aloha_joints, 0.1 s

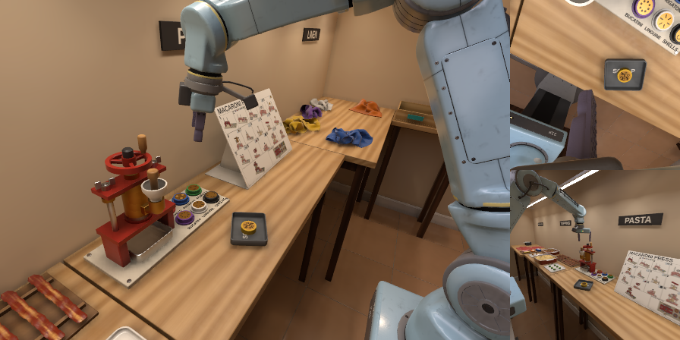R joints 28 27 36 88 -33 75 -54, 590 -20 321, 11 9 -99, 66 -75 0, 72. Torso joints 584. Base. Camera 266 385 528, 38 -79 -48, -88 -46 7
[0.496, 0.465, 0.623, 1.538, -0.570, 1.307, -0.951, 1.00, 0.584, 0.000, 0.000, 0.000]

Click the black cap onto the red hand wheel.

[0.508, 0.453, 0.625, 1.558, -0.561, 1.301, -0.957, 1.00, 0.584, 0.000, 0.000, 0.000]
